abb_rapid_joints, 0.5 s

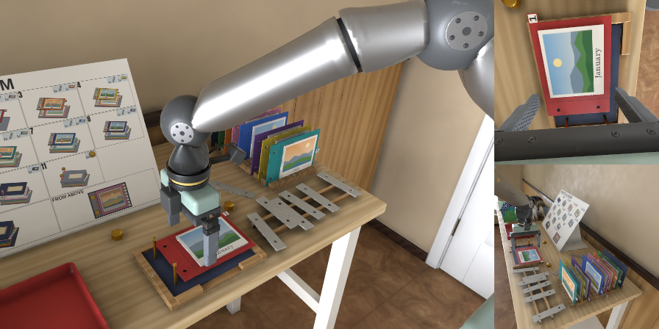R joints -35 48 11 75 -10 58 -42, 511 415 47, 0 0 -100, -100 0 0, 110. Torso joints 450. Camera 51 685 536, 65 -54 -53, -61 -79 6
MoveAbsJ [-34.8,47.6,11.2,75.2,-9.7,58.3,-42.4], vmax, fine, tool0;
g_MoveTo 110.0;
Set_torso [449.6];

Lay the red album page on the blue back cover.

MoveAbsJ [-35.0,48.6,11.0,75.5,-10.0,57.1,-42.0], vmax, fine, tool0;
g_MoveTo 97.0;
